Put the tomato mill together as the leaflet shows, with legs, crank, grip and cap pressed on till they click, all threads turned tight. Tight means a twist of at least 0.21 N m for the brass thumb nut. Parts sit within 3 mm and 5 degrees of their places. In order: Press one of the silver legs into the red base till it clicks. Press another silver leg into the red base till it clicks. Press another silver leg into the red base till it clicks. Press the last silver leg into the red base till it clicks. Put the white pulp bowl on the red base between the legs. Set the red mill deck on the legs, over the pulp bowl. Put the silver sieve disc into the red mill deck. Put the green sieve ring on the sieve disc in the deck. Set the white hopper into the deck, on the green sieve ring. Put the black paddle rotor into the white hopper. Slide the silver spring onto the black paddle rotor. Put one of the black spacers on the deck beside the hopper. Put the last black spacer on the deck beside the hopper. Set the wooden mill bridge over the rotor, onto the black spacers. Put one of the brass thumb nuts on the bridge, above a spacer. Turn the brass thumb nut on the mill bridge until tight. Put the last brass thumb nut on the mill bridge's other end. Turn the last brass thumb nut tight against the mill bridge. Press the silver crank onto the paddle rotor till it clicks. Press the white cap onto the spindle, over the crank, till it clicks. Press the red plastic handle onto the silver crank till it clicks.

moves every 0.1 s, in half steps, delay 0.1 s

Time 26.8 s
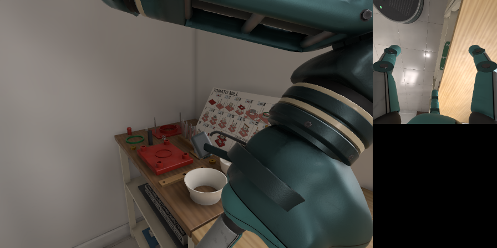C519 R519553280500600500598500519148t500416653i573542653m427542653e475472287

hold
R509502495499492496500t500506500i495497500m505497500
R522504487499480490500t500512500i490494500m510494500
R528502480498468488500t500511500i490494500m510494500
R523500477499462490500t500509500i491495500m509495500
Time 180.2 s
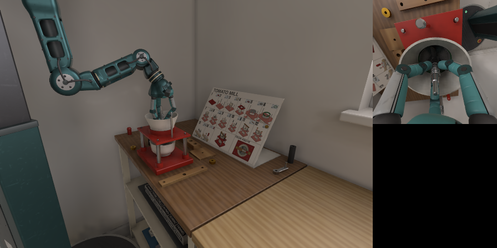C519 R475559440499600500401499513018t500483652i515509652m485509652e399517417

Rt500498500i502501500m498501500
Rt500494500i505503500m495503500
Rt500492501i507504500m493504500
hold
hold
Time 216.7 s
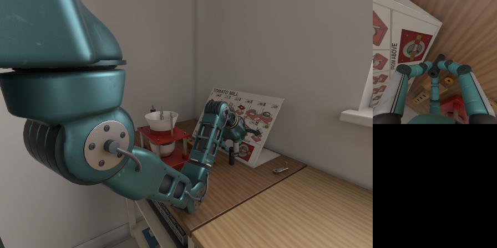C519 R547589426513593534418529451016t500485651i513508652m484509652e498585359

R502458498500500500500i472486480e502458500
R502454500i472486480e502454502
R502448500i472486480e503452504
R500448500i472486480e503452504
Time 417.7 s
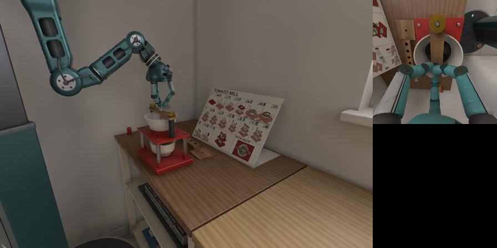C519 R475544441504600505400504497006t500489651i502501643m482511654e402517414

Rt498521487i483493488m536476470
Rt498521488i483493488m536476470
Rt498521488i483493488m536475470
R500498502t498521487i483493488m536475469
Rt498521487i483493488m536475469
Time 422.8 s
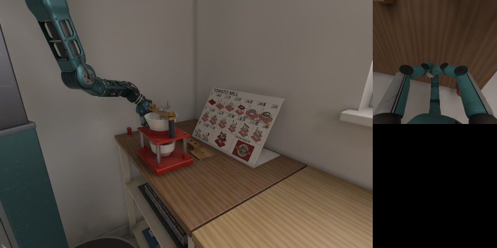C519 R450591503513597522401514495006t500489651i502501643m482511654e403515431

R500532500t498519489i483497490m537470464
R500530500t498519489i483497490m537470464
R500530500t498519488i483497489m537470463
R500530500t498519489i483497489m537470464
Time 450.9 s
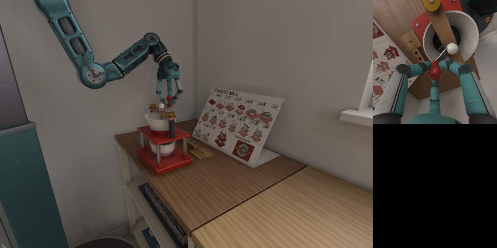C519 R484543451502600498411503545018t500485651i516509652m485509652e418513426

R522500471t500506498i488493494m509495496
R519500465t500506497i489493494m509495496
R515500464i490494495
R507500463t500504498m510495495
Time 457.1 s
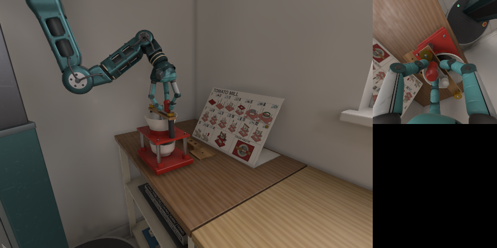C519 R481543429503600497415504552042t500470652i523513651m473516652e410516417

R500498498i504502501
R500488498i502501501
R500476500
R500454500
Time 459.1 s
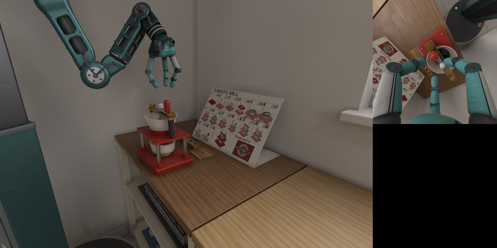C519 R481522428503600497415504552046t500469652i527515653m472516652e422513422

done
